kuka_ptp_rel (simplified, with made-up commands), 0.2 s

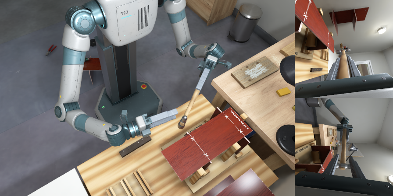R joints 23 32 -18 107 -66 56 -144, 582 -87 1101, 19 98 3, 10 -5 99, 44. L joints 7 15 1 131 -104 62 -122, 540 80 1106, 51 -86 -2, 4 0 100, 32. Torso joints 784. Base. Camera 897 -455 1987, -43 31 -85, 54 84 3

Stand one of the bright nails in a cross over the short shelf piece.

R: PTP_REL {A1 -3.48, A2 0.41, A3 0.85, A4 0.84, A5 1.59, A6 -2.82, A7 4.72}
L: PTP_REL {A1 0.03, A2 -0.02, A3 -0.03, A4 -0.03, A5 -0.05, A6 0.01, A7 0.01}
L: GRIP(21.7)
